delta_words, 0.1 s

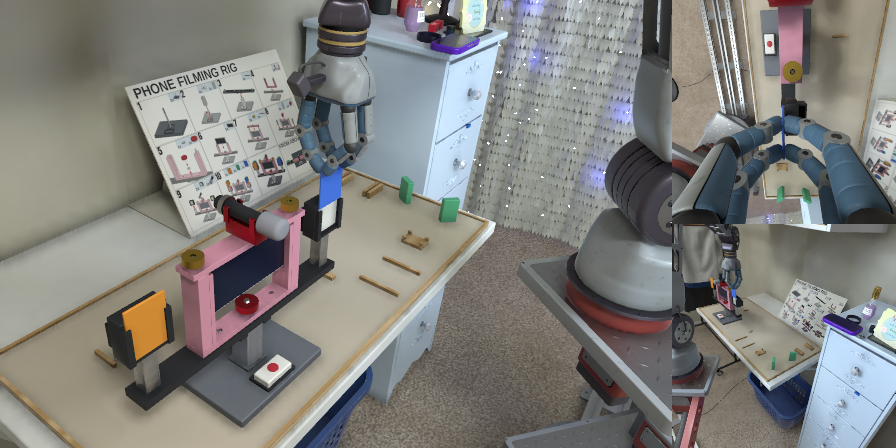R 19 324 694, 0 100 0, -81 0 59, 0, tips 19 -7 145, 18 6 146, -18 5 146, -18 -7 146. Base. Camera 1429, 4 52 85, 100 -7 0

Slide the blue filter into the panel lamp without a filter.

R left 1 down 2 away 1 tipaway 1t500524485i500466477m500465475r500534478 B500500500
